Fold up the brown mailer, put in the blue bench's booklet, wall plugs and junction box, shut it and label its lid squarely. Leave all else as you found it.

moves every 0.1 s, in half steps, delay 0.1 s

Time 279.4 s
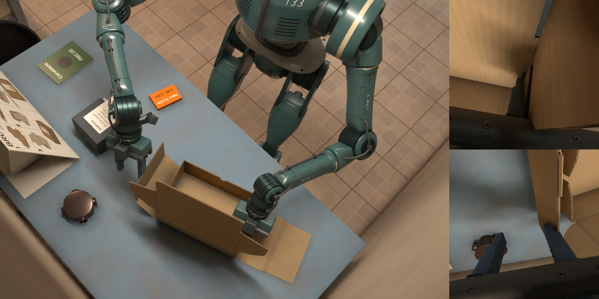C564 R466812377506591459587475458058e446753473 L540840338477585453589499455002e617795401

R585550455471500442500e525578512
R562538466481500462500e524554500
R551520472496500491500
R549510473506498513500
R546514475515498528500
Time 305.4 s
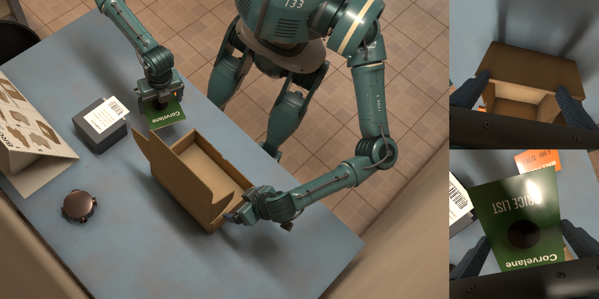C564 R482806428499600500590500544104e437744488 L538822362467588534429500430100e620773382

R578512396500462500500e568504384
R564522386499466498500e574510397
R555530380499478498500
R549534378
R542556392
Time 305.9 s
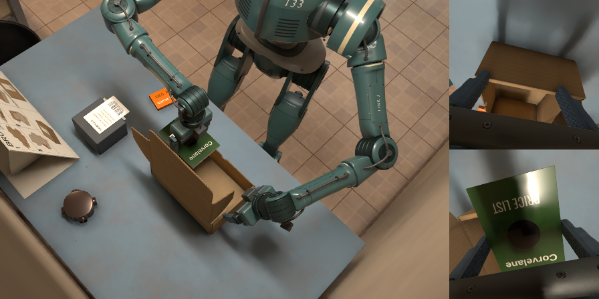C564 R503810401500600501572500570104e456747459 L538822362467588534429500430100e620773382

R533582411
R519608443
R506622477e554558489
R498604497e532546500
R493566500498500501510
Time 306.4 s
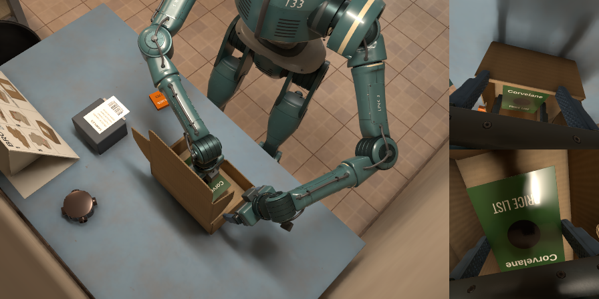C564 R512829382500600501571500570104e478759446 L538822362467588534429500430100e620773382

R493530500
hold
hold
R497506500
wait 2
R496450501
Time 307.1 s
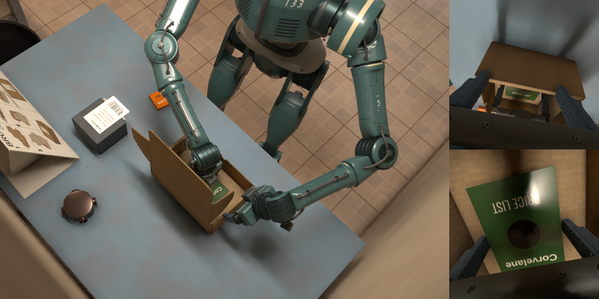C564 R511840382499600500571501570110e480763447 L538822362467588534429500430100e620773382

R495394506502506499468
R483378534500524500500
R469402571500544500500e408448543
R456436601500564500500
R451464622501580502500
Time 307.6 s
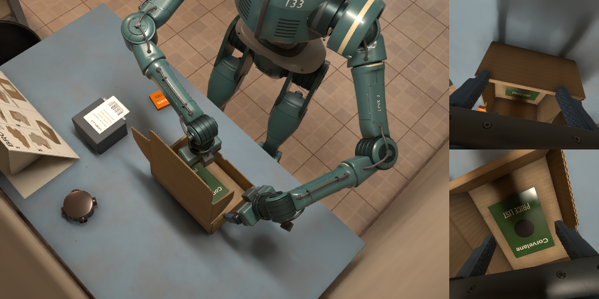C564 R507817392500600499585501553084e466752451 L538822362467588534429500430100e620773382

R448482632503588500500
R448488632503588500500
R448502632501588502500
R448516632501588502500e440506620
R450526631502588499500e450506631
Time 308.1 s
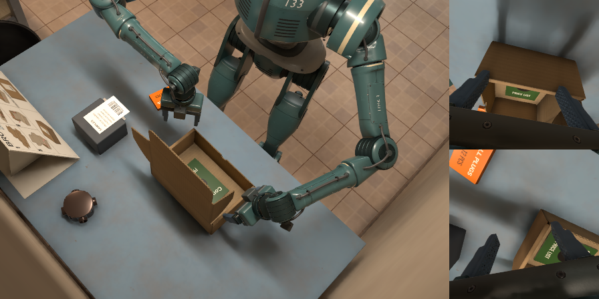C564 R494814425499600499598500478078e443751477 L538822362467588534429500430100e620773382

R452532629502590499500e463508636
R453542624501588502500e478512635
R459546609501582502500e490506622
R476530566503550500500
R492510523503518500500
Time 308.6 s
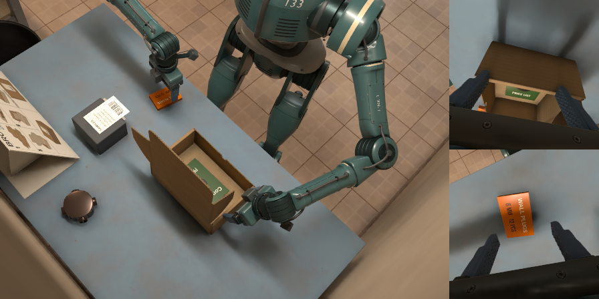C564 R482824456500600500555500416078e435753512 L538822362467588534429500430100e620773382

hold
hold
hold
R499500498500500500500
R500514500
R498540501
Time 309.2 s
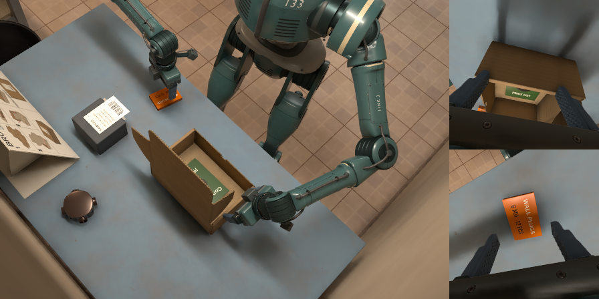C564 R481824457500600501552500415078e435753514 L538822362467588534429500430100e620773382

R501558502
R500562500
R500556500
R500548500
R500530500500500500460
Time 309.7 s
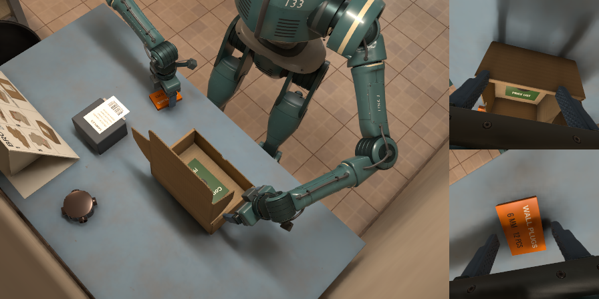C564 R481837457500600501552500415078e436759513 L538822362467588534429500430100e620773382

R500512500500500500460
R500504500500500500460
R500500500500500500460
R499500498500500500490
R499500498500500500490
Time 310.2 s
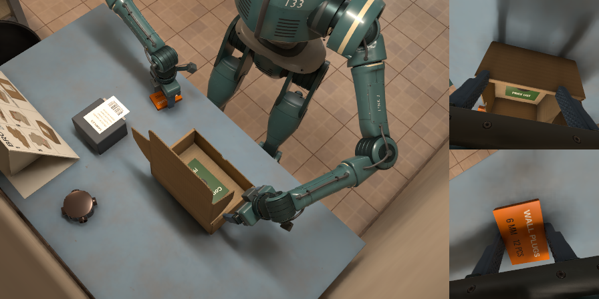C564 R481841458500600501552500415058e437761513 L538822362467588534429500430100e620773382

R499500498500500500490
R500500500500500500490
R500490500500500500490
R500472500
R500442497
R500410497e487458509
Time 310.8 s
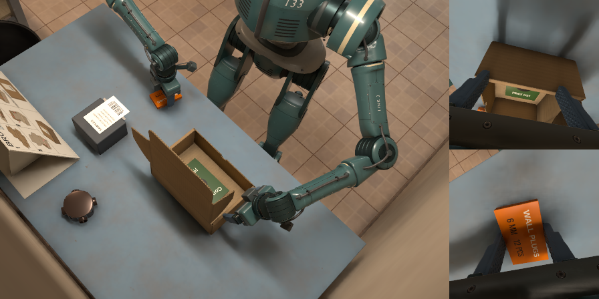C564 R481838458500600500553500415055e437760514 L538822362467588534429500430100e620773382

R499416498e489460505
R499458498
hold
hold
R500500500
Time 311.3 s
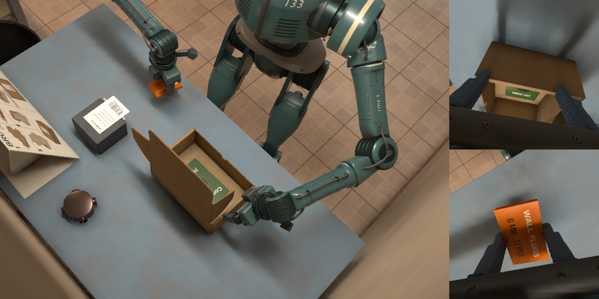C564 R481824458500600500553500415055e435753515 L538822362467588534429500430100e620773382

R507482483500482500500
R520448452499450498500
R536434419500428497500
R546450395502420499500
R553468380500420500500e532490361
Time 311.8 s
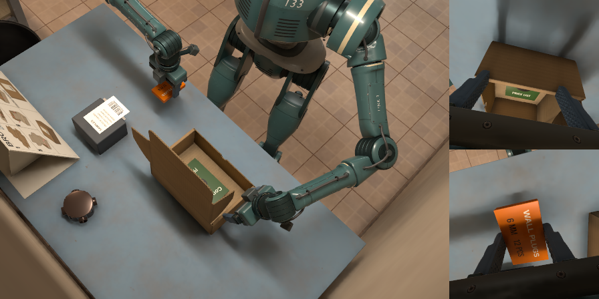C564 R486815449500600500576500435055e435751504 L538822362467588534429500430100e620773382

R556474378500420500500e542486368
R556478375499420498500e555482373
R555486376500420497500
R556496375499418498500
R556508375499418498500
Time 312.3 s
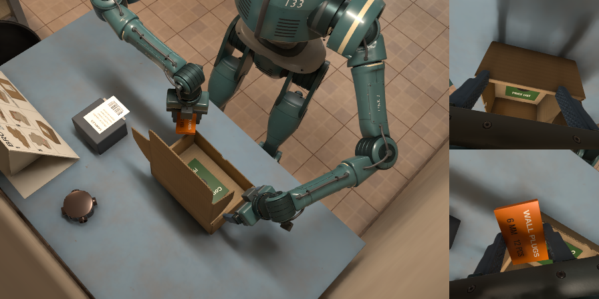C564 R501808417500600501600500504055e447748469 L538822362467588534429500430100e620773382

R555518376499420498500
R555522373499420498500
R550536384499438498500
R543560401497470500500
R530590428
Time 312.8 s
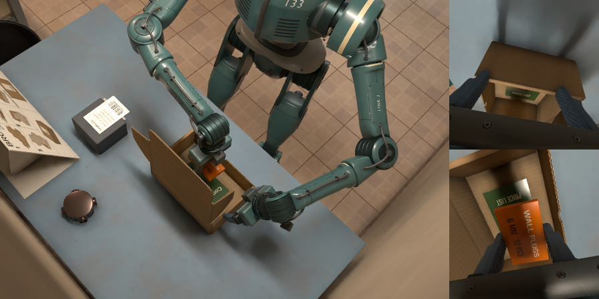C564 R516812384500600502574499568055e474749446 L538822362467588534429500430100e620773382

R514618464e576552486
R502618489498500501500
R496582498
R496544501498500501518
R496520501
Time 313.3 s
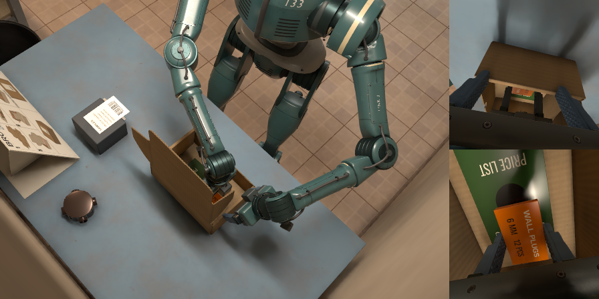C564 R521836375500600501571500570055e494761441 L538822362467588534429500430100e620773382

hold
hold
hold
hold
R498502501 L500510500
Re493504500 Le503508500
